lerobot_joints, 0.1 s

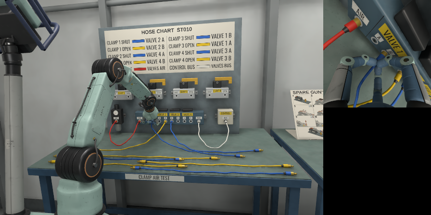R joints 16 19 93 47 23 16, 641 -117 95, 66 7 -75, 29 -94 17, 2, tips 0 -9 132, 7 4 127, -7 7 133. Torso joints 151. Base. Camera -707 -402 463, 97 16 -19, 15 -99 -4
{"j1.pos": 15.8, "j2.pos": 19.3, "j3.pos": 93.3, "j4.pos": 46.9, "j5.pos": 22.9, "j6.pos": 16.2, "grip.pos": 1, "thumb_x.pos": 0.0, "thumb_y.pos": -9.0, "thumb_z.pos": 132.3, "index_x.pos": 6.6, "index_y.pos": 3.5, "index_z.pos": 127.5, "middle_x.pos": -7.1, "middle_y.pos": 6.8, "middle_z.pos": 133.0, "t1.pos": 151.0, "forward.pos": 0.0, "left.pos": 0.0, "turn_left.pos": 0.0}

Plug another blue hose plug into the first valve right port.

{"j1.pos": 15.7, "j2.pos": 19.2, "j3.pos": 93.9, "j4.pos": 48.5, "j5.pos": 21.8, "j6.pos": 14.9, "grip.pos": 0, "thumb_x.pos": 0.0, "thumb_y.pos": 1.6, "thumb_z.pos": 125.7, "index_x.pos": 3.2, "index_y.pos": 1.9, "index_z.pos": 124.8, "middle_x.pos": 7.7, "middle_y.pos": -4.4, "middle_z.pos": 121.2, "t1.pos": 150.9, "forward.pos": 0.0, "left.pos": 0.0, "turn_left.pos": 0.0}
